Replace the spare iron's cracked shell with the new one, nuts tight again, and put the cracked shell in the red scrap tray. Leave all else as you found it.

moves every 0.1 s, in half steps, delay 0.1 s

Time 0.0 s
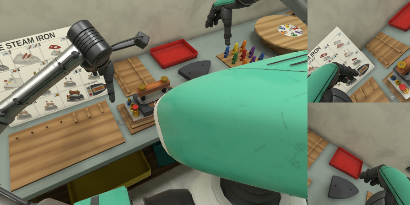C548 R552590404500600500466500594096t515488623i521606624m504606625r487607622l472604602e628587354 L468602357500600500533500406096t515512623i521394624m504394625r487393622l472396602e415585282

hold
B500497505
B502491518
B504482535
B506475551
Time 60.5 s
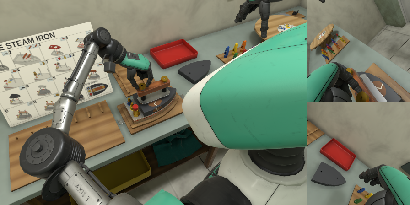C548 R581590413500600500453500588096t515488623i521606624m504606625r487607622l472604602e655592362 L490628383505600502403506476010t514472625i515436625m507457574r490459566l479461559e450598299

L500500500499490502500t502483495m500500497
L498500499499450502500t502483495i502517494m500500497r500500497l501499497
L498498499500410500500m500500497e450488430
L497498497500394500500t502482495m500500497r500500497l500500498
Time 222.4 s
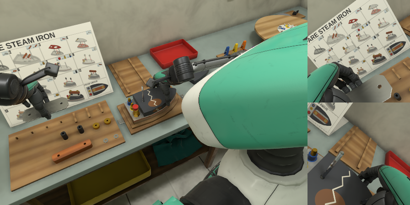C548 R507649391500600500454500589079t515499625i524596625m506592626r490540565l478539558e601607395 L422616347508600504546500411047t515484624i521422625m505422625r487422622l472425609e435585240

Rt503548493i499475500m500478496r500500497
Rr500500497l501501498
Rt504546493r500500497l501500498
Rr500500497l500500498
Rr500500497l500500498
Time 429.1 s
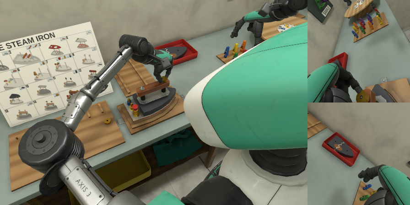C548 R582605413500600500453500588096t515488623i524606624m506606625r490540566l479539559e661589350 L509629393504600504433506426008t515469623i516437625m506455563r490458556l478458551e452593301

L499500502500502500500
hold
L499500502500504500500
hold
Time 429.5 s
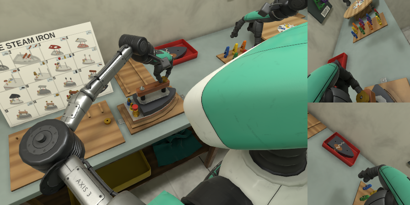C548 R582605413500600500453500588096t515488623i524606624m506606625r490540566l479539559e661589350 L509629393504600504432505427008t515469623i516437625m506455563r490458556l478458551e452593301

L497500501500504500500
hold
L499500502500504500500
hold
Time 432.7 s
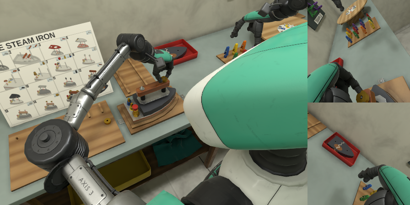C548 R582605413500600500453500588096t515488623i524606624m506606625r490540566l479539559e661589350 L509629393504600504425506434008t515469623i516437625m506455563r490457556l478458551e453595302

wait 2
Lt502470487i506532485
Lt500489497i502512497
Lt500501500i500499500
Lt499501500i500499500
Lt499501500i500498500
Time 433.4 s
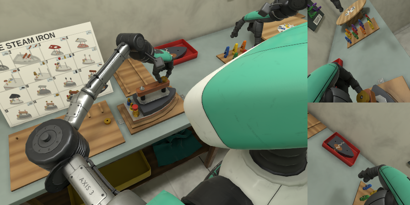C548 R582605413500600500453500588096t515488623i524606624m506606625r490540566l479539559e661589350 L509629393504600504424506435010t516471624i516435625m506455563r490457556l478458551e453595302

Lt499502500i500498500
Lt499506500i500495500m500500502r500501501l500501501
Lt499507500i500494500m500501506r500503503
Lt500505500i500496500m500502507r500502506l501502505
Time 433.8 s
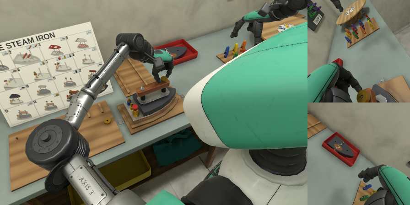C548 R582605413500600500453500588096t515488623i524606624m506606625r490540566l479539559e661589350 L509629393504600504424506436016t515475624i515431625m506456564r490458557l478459551e453595302

Lt500502500i500499500m500501507l501501504
Lm500500505l501501506
Lm500499504r500500502l500501504
Lr500500502l500501504
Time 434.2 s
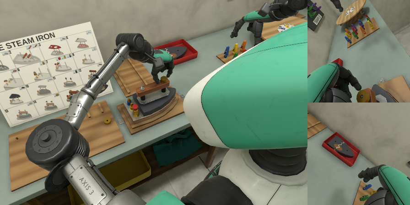C548 R582605413500600500453500588096t515488623i524606624m506606625r490540566l479539559e661589350 L509629393504600504424506436020t515478624i515429625m506457572r490460562l479460557e453595302

Lr500500502l500500502
Lr500500502
L501500498500496500500r500500502
L501498498500476500500
L501498498499450502500
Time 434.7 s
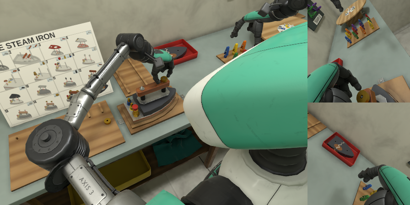C548 R582605413500600500453500588096t515488623i524606624m506606625r490540566l479539559e661589350 L509629393504600504425506434021t515478624i515429625m506456574r490460565l478461560e452594302

L503498499500428500500e484454480
L503498499500414500500
L503498499500404500500e507468505
L503496499500396500500
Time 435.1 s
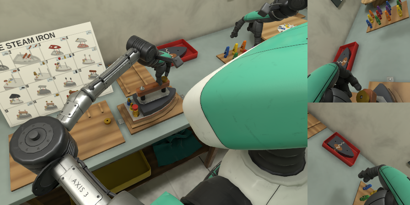C548 R582605413500600500453500588096t515488623i524606624m506606625r490540566l479539559e660590350 L509629393501600504469504405021t515478624i515429625m506456574r490460566l479461560e451586299

L504498499500392500500
L504498499502392501500
L502498501502406501500e563476551
L500500500499424502500
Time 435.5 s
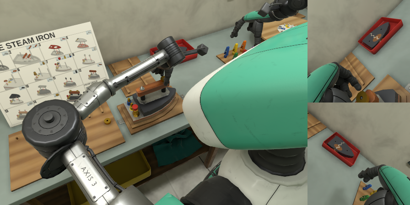C548 R582605413500600500453500588096t515488623i524606624m506606625r490540566l479539559e660589350 L509629393498600505548505412021t515478624i515429625m506456574r490460566l479461560e460581308

L501498498497450501500t500494500i500506500
Lt500489500i500511500
Li500511500
Lt500499500i500502500
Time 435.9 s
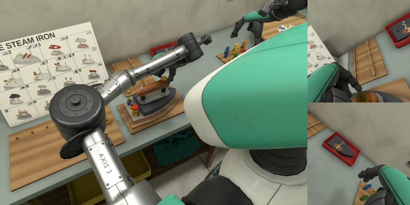C548 R582606413500600500453500588096t515488623i524606624m506606625r490540566l479539559e661589350 L509629393497600504566505425011t515472624i515435625m506456574r490460566l479461560e466580312

L500500500500500500500t501486496i502513495m500500498r500500499l500500499
Lt503471488i505528487m500500497r500500497l501500497
Lt505460480i507538479
Li507536479m500500497r500500497
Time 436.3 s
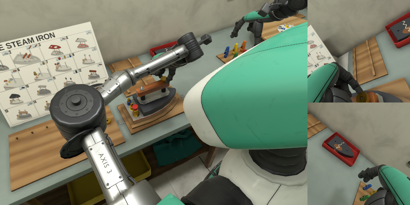C548 R582605413500600500453500588096t515488623i524606624m506606625r490540566l479539559e661589350 L509629393497600504566505425008t515470624i516438625m506456572r490460564l479461558e466580312

Lt505460479i507539478m500500497r500500497l501500498
Lm500500497l500500498
Lm500500497r500500497l500500498
Lm500500497r500500497l500500498
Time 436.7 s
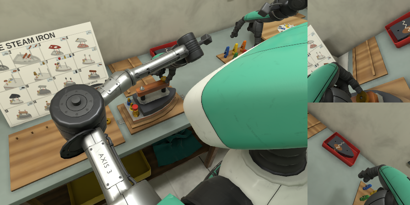C548 R582605413500600500453500588096t515488623i524606624m506606625r490540566l479539559e661589350 L509629393497600504566505425007t515469624i516437625m507456568r490460560l479461555e466580312

hold
L500500500500510500500m500500497r500499498l500499498
L500500500500522500500
L498500499500530500500
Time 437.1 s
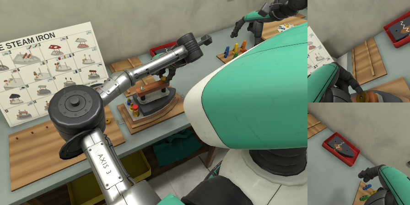C548 R582605413500600500453500588096t515488623i524606624m506606625r490540566l479539559e661589350 L509629392497600504559505419007t516469623i515437625m507456564r490459558l479460553e464581311

L497498501500532500500t505461480m500499498r499499499l500499498
L499498502500532500500e477500481
L499500502500532500500
L501500503500524500500t501461480r500499499
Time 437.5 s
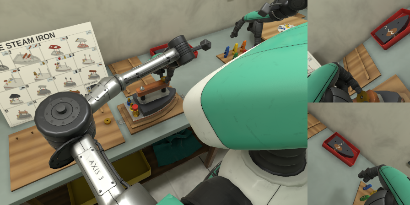C548 R582605413500600500453500588096t515488623i524606624m506606625r490540566l479539559e660589350 L509629392498600504542505409008t519469624i515437625m507455563r490459557l478459551e459581307

hold
hold
L502500501502504501500
L500500500500506500500
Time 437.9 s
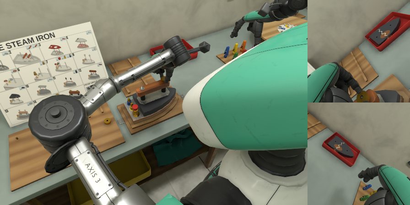C548 R582605413500600500453499588096t515488623i524606624m506606625r490540566l479539559e660589350 L509629392498600505537505407008t520469624i515437625m507455563r490458556l478459551e458582306

L499500502500506500500t499461480r500499499
L501500503501504498500
L502500501500504500500
L499500502500504500500
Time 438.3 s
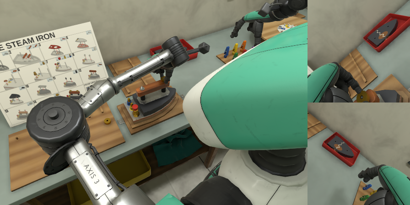C548 R582605413500600500453500588096t515488623i524606624m506606625r490540566l479539559e661589350 L509629392498600504534505406008t519469624i515437625m507455563r490457556l478459551e457582306

L499500502500506500500
Lt498461480i508540477
L500500500500504500500
L500500500500506500500
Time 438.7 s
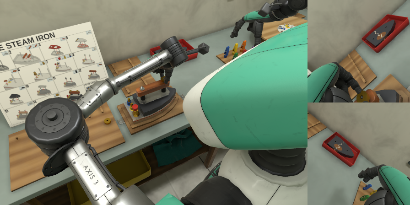C548 R582605413500600500453500588096t515488623i524606624m506606625r490540566l479539559e661589350 L509629392498600504531505405008t518469624i515437625m507455563r490457556l478459551e457582305

L499500502500506500500
L499500502500504500500
L500500500500504500500
L500500500500506500500
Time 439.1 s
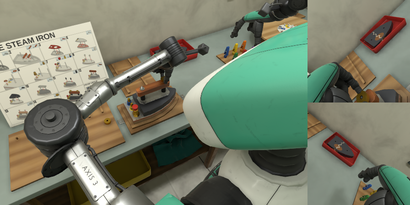C548 R582605413500600500453500588096t515488623i524606624m506606625r490540566l479539559e661589350 L509629392499600504528505404008t517469624i515437625m507455563r490457556l478459551e456583305

L499500502500506500500
L499500502500506500500
hold
L500500500500504500500
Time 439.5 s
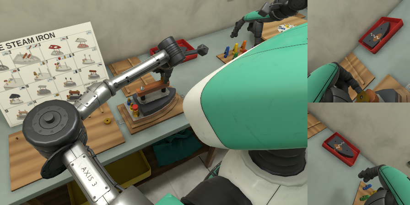C548 R582605413500600500453500588096t515488623i524606624m506606625r490540566l479539559e661589350 L509629392499600504524505403008t517469624i515437625m507455563r490457556l478459551e456583304

L500500500500506500500
Lt498461480
hold
hold
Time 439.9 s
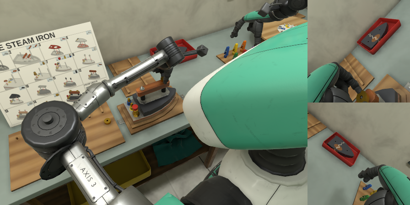C548 R582605413500600500453500588096t515488623i524606624m506606625r490540566l479539559e661589350 L509629392499600504522505403008t516469623i515437625m507455563r490457556l478459551e456583304

L497500501500514500500
L497498501500524500500
L497498501502530501500e484504484
L497500501502528501500
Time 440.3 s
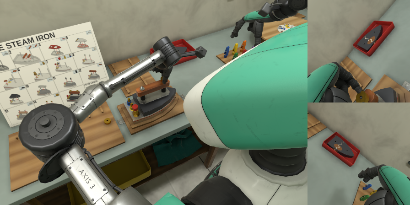C548 R582605413500600500453500588096t515488623i524606624m506606625r490540566l479539559e661589350 L510629393499600505509505401008t514469623i516437625m507455563r490457556l478459551e454584302

L497498501500518500500
L497498501500508500500
hold
hold
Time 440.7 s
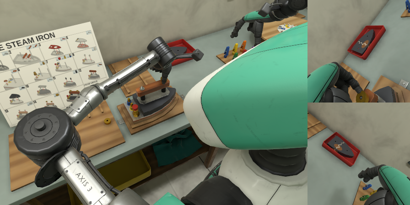C548 R582605413500600500453500588096t515488623i524606624m506606625r490540566l479539559e661589350 L509629393500600505501505400008t514469623i516437625m507455563r490457556l478459551e453585301

L497500501500508500500
L497500501500516500500
L497498501501520498500
L496498501500522500500
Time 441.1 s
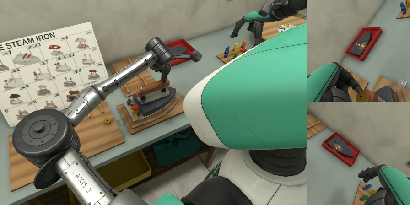C548 R582605413500600500453500588096t515488623i524606624m506606625r490540566l479539559e661589350 L509629392500600505493505400008t514469623i516437625m507455563r490457556l478459551e452586300

L497500503500522500500
L497500503500520500500t503462480
hold
hold
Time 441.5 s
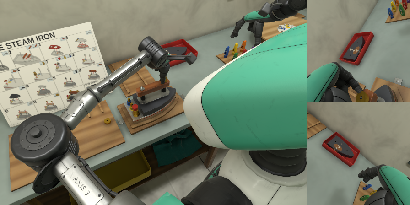C548 R582605413500600500453499588096t515488623i524606624m506606625r490540566l479539559e661589350 L509629393501600505481505402008t515469623i516437625m507455563r490457556l478459551e451587300

hold
hold
L497500501500512500500
L497500501500524500500
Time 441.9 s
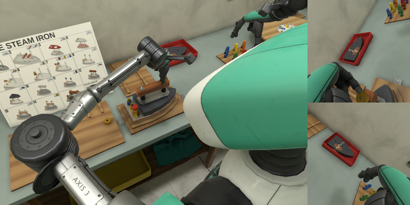C548 R582605413500600500453500588096t515488623i524606624m506606625r490540566l479539559e661589350 L509629393501600505476505403008t515469623i516437625m507455563r490457556l478459551e451588299

L497500501500530500500
L497500501500530500500e497508497
L499500502500530500500
L499500502500528500500
